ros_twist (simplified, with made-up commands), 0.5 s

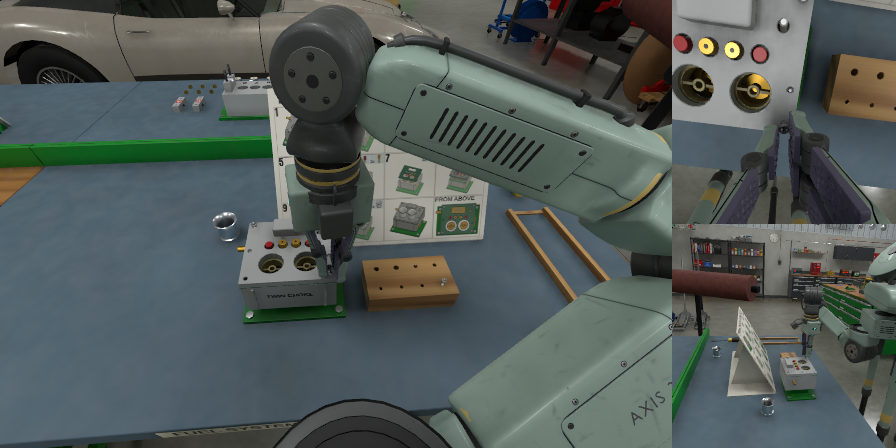R 470 78 1001, 0 0 -100, 41 -91 0, 8. Base. Head 13 45. Camera 236 18 1316, 69 15 -70, 22 -98 0

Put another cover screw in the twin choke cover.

twist: {linear: {x: 0.000, y: -0.001, z: -0.018}, angular: {x: 0.00, y: 0.00, z: 0.00}}
gripper: {position: 0.008}
cmd_vel: {linear: {x: 0.000, y: 0.000}, angular: {z: 0.000}}
head: {pan: 0.00, tilt: 0.00}
